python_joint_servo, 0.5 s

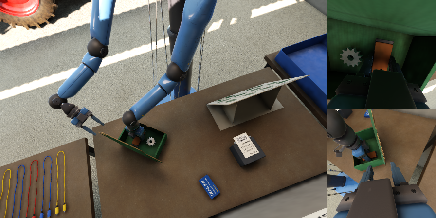R joints 2 35 50 48 -89 -96, 630 -65 988, -2 75 -67, 100 2 0, 52. L joints -18 17 62 -4 -72 28, 537 83 821, 15 2 -99, 16 -99 0, 47. Torso joints 811. Base. Camera 617 442 1717, -32 -33 -89, -55 83 -11
right.servo_j([0.028, 0.619, 0.866, 0.841, -1.553, -1.669])
right.gripper.move(0.052)
left.servo_j([-0.315, 0.295, 1.087, -0.072, -1.251, 0.491])
left.gripper.move(0.047)
torso.move(0.811)
base.move(0.000, 0.000, 0.000)

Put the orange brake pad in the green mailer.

right.servo_j([0.028, 0.619, 0.868, 0.841, -1.553, -1.668])
left.servo_j([-0.315, 0.297, 1.082, -0.071, -1.248, 0.491])
left.gripper.move(0.078)
